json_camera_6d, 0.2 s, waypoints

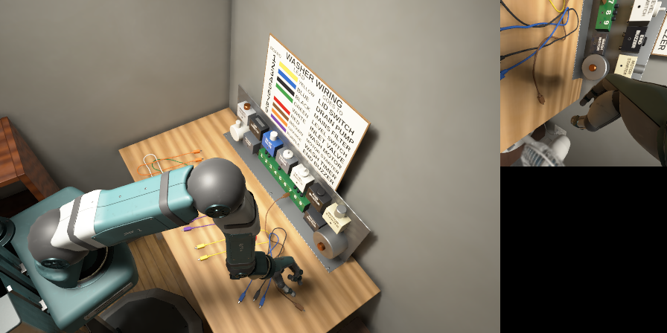R 134 355 984, 51 82 24, 55 -53 64, 15, tips 15 26 124, 15 68 125, 6 44 74. Base. Camera 1134, 7 -59 -80
{"arm": {"position": [0.134, 0.355, 0.984], "rotation": [-0.658, 0.196, 0.727, 0.552, -0.531, 0.643], "gripper": 0.015, "thumb": [0.015, 0.026, 0.124], "index": [0.015, 0.068, 0.125], "middle": [0.006, 0.044, 0.074]}, "base": [0.000, 0.000, 0.000]}

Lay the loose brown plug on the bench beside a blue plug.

{"arm": {"position": [0.143, 0.368, 0.999], "rotation": [-0.558, 0.068, 0.827, 0.652, -0.581, 0.487], "gripper": 0.014, "thumb": [0.015, 0.026, 0.124], "index": [0.015, 0.067, 0.125], "middle": [0.006, 0.044, 0.075]}, "base": [0.001, 0.000, -0.001]}
